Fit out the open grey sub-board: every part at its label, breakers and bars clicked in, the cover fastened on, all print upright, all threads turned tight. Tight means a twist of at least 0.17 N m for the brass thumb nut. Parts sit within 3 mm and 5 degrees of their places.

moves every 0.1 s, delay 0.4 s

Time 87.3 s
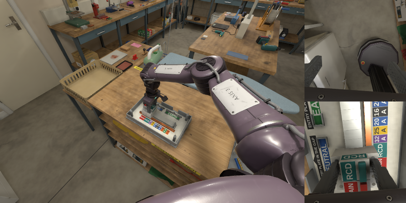C549 R500668377500600500444500417054e544563326 L372599265500600500584500554110e389509193 E479549

R501479499
R502475499
R502478499
R502487499
hold
R502499499
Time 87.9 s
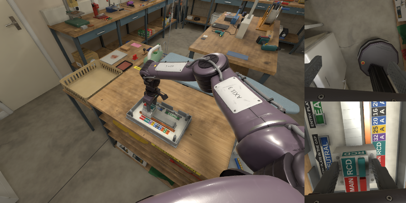C549 R500663377500600500444500417054e545560326 L372599265500600500584500554110e389509193 E479549

hold
B499499501
B495493506
B486483515
B477471525
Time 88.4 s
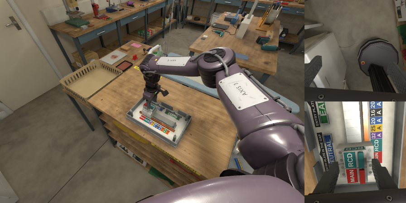C549 R500657377500600500444500417054e547557327 L372599265500600500584500554110e389509194 E479549

B471462532
B467457536
B467457536
B470461532
R496502501 B477469526
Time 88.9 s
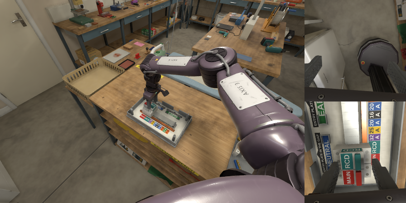C549 R502658376500600500444500417054e551557325 L373600264501600499584500554110e393508191 E479549

B485480517
B495493507
hold
hold
hold
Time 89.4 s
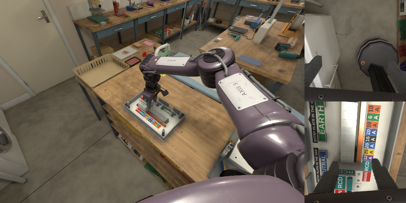C549 R499657378499600500444500417054e544558328 L371598266500600500584500554110e388509195 E479549

hold
hold
hold
hold
hold
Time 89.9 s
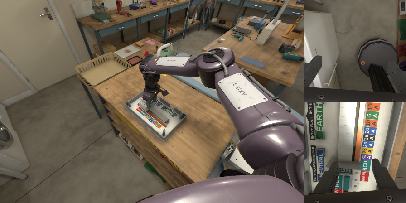C549 R500658377500600500444500417054e548557326 L372599265501600500584500554110e391509193 E479549

hold
R513490496500507500508
R528481493500513500500
R546483491500515501500
R559491488500516501500
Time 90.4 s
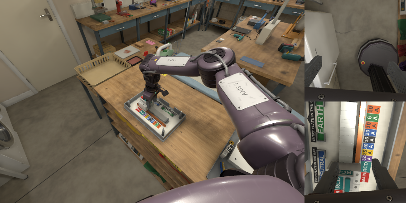C549 R500657377500600500444500417054e546557327 L371599265500600500584500554110e389509194 E479549

R563496487500516500500
R562498487500515500500e549495484
R562500487500515500500
R562500487499515500500
R562499487499515500500
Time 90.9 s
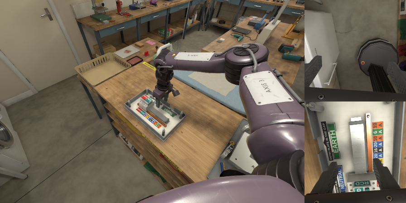C549 R518651374499600501427500432062e568553325 L372599265500600500584500554110e389509193 E479549

R562499487500516500500
R563500486500516500500
R563500487500515500500
R562500487500515499500e525500472
R561500487500515499500e521500474
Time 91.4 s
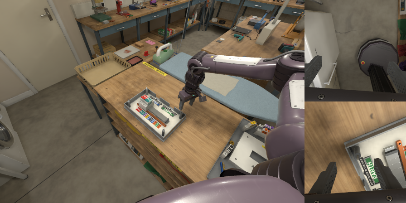C549 R552651367499600500410500456062e595553313 L372599265500600500584500554110e389509194 E479549

R561499487500515500500
R562499487500516500500
R562499487500515500500
R562500487500515500500
R562500486500516499500
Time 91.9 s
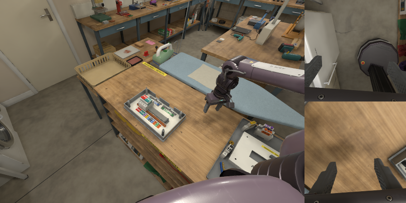C549 R586651360500600501401500485062e612554296 L371599265500600500584500554110e388509194 E479549

R561499487500515499500
R560499487500515500500
R561499487500516500500
R561500487500516500500
R558503488500515499500
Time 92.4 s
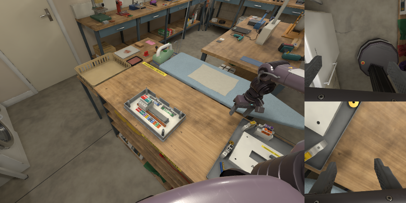C549 R621652353500600501401499515062e619556284 L371599265500600500584500554110e388509194 E479549

R551506489500515499500
R541508491500515499500
R526510494500515499500
R513510497500515499500e489515512
R505506498500509499500e495507504
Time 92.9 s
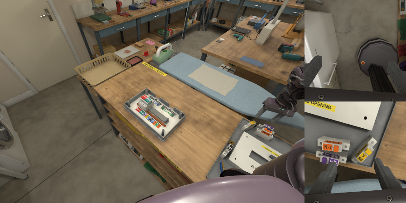C549 R657653346499600500411499546062e614558291 L371599265500600500584500554110e388509195 E479549

R501501498501503500500e499503501
hold
R500498498
R500501499
R501513501500504499500
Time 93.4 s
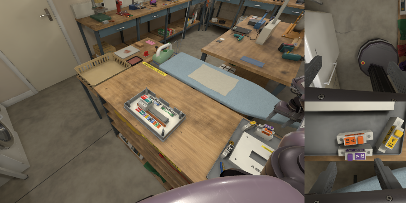C549 R668658344500600500423500564062e609565297 L371599265500600500584500554110e388509194 E479549

R502525503500507499500
R500528502
R500525499
R500518499
R499512498500500499500
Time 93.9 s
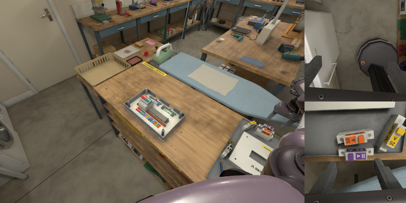C549 R668660344500600501426500567062e608567298 L371599265500600500584500554110e388509194 E479549

R499505498
R499501499500500500500
hold
R499498499500500500460
R499498498500500500460
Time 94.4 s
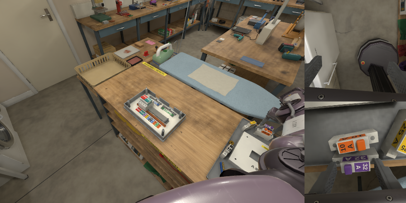C549 R668673345501600500428501570062e604579298 L371599265500600500584500554110e388509194 E479549

R499499498501500500460
R499499499501500500460
R500498498500500500460
R500498498500500500490
R499498499500500500490
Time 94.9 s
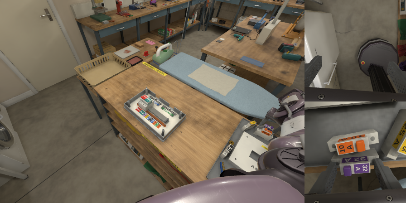C549 R669673345500600500428501570057e604580298 L371599265500600500584500554110e388509194 E479549

R499498499500500500490
hold
hold
hold
hold
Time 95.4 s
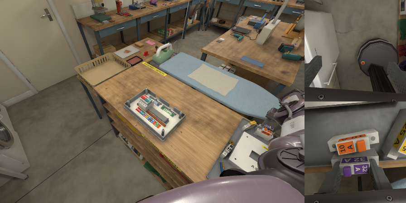C549 R669673345500600500428500570044e604580298 L371599265500600500584500554110e388509194 E479549

hold
R499483498
R499466498e507471505
R499452498e509465504
R498447497e505470502
R497452496
R498462496
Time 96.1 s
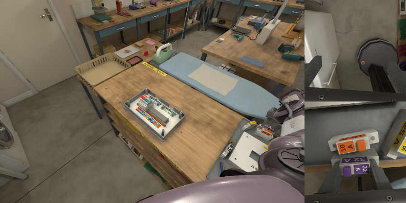C549 R669671345500600500428500570044e604578299 L371599265500600500584500554110e388508194 E479549

R498479497
R499493499
R499498499
hold
hold
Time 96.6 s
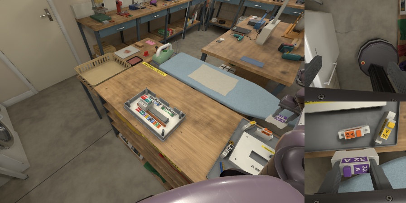C549 R669647345500600500428500570044e608563300 L371599265500600500584500554110e388509194 E479549

hold
hold
B502504500
B508515500
B515529499
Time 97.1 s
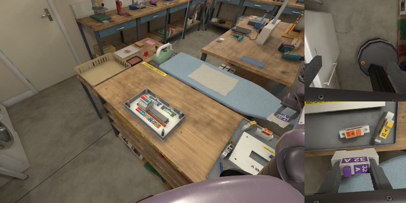C549 R669646345500600500428500570044e607563300 L371599265500600500584500554110e388509194 E479549

B520538499
B521540499
B518533500
B511520500
hold
